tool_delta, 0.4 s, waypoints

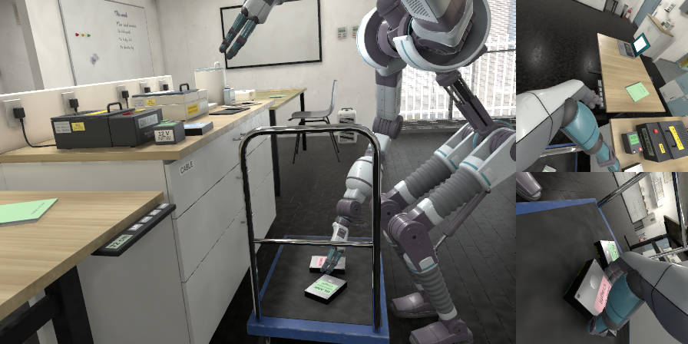R 233 851 1533, -47 88 10, -24 -2 -97, 96, tips 21 1 154, 30 117 155, 6 118 155. L -64 -68 1141, -64 64 43, 18 -41 89, 119, tips 21 14 152, 30 -130 154, 6 -130 154. Camera 1048, -2 27 96, 100 8 0

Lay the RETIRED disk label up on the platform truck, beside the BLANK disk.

R502500504500500500485t501534499i498478501m500489500 L500500500
